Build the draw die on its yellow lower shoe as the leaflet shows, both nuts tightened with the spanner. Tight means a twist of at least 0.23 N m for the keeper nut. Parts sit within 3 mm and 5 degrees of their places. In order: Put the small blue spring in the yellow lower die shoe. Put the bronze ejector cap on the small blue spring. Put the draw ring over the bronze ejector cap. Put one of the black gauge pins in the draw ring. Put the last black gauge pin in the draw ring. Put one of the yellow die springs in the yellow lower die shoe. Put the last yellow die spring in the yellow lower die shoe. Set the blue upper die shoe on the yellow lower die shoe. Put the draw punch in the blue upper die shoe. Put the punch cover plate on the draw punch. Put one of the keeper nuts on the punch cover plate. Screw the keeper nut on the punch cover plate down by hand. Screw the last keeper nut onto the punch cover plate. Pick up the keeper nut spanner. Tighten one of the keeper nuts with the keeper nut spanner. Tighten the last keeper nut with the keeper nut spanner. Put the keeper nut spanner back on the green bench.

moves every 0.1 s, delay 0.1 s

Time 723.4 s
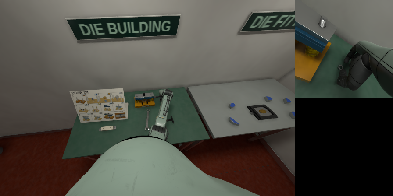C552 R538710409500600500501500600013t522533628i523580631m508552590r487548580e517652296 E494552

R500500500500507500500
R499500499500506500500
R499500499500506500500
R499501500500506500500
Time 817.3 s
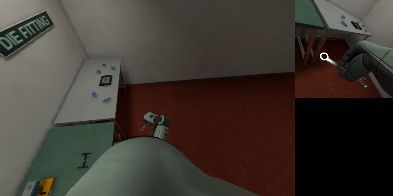C552 R504709339496600504431495573012t519539649i531569650m508571650r487552568e500668240 E494552

B507500500
B516500500
B527500500
B537500501
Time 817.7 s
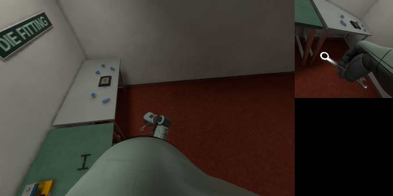C552 R504709340496600504431494573012t520539649i530569650m508570649r487552568e500668241 E494552

B546500501
B551500500
B555500500
B557500500
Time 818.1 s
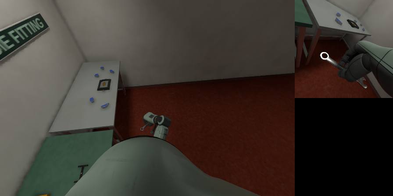C552 R504709339496600504431495573012t520539649i530569650m508570649r487552568e500668243 E494552

B556500500
B553500500
B548500500
B541500500
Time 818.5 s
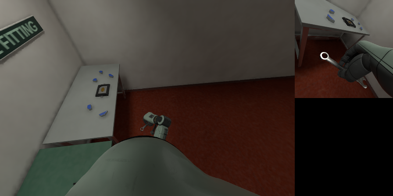C553 R504709339496600503431495573012t520539649i530569650m508570649r487552568e500668241 E494552

B533500500
B523500500
B511500500
B502500501
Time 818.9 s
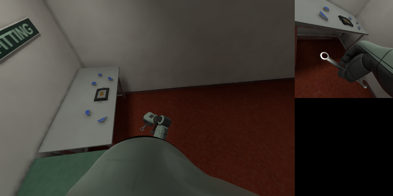C553 R504709339496600503431495573012t520539649i530569650m508570649r487552568e500668239 E494552

Rt502518495m499493497 B499500506
B500500513
B500500521
R499500502 B500500527
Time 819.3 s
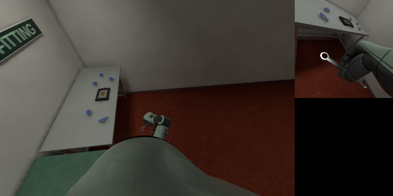C552 R504709340496600504431495573012t520539649i530569650m508570649r487552568e500668240 E494552

B500500533
R499499499 B500500538
B500500543
B500500548
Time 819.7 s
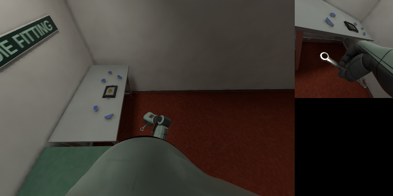C552 R503709339496600504431495573012t520539649i530569650m508570650r487552568e500668240 E494552

B500500553
B500500557
B500500560
R499499499 B500500563
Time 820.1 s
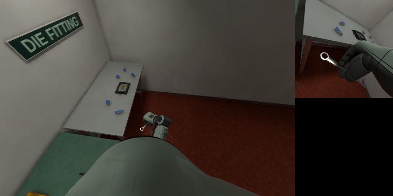C552 R503709339496600504431495573012t520539649i530569650m508570650r487552568e500668239 E494552

B500500564
B500500566
B500500568
B500500568
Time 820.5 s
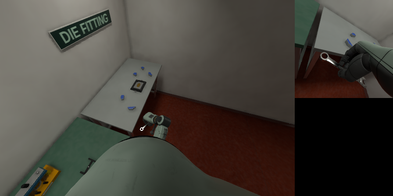C552 R503709339496600504431495573012t520539649i530569650m508570650r487552568e500668239 E494552

B500500567
B500500566
B500500564
B500500561
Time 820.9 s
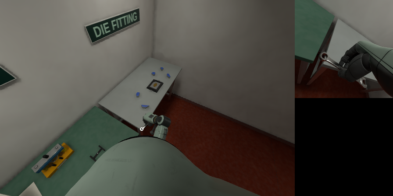C552 R503709339496600504431495573012t520539649i530569650m508570650r487552568e500668239 E494552

B500500558
B500500555
B500500552
B500500547
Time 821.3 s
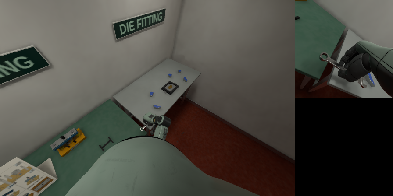C552 R503709339496600504431495573012t520539649i530569650m508570650r487552568e500668239 E494552

B500500541
R501500500 B500500536
B500500530
B500500524
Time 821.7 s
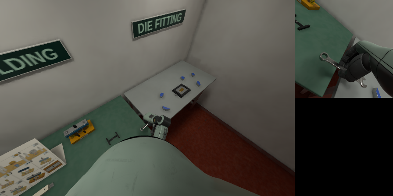C552 R503709339496600504431495573012t520539649i530569650m508570650r487552568e500668239 E494552

B500500518
R501499500 B500500511
B500500504
hold
